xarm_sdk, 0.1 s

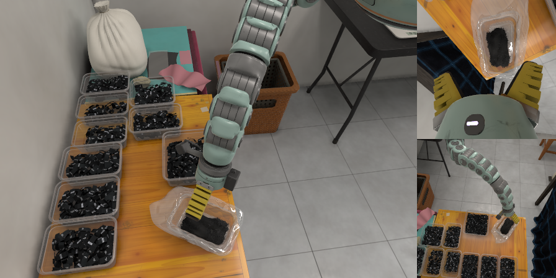R 593 383 167, 25 25 -94, -50 -80 -34, 87. Camera 625 690 773, -8 -62 -78, -99 13 0
arm.set_servo_cartesian([593.2, 382.8, 167.3, -159.8, -4.1, -33.5])
arm.set_gripper_position(847)

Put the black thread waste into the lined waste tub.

arm.set_servo_cartesian([592.5, 383.2, 167.8, -159.8, -4.0, -33.4])
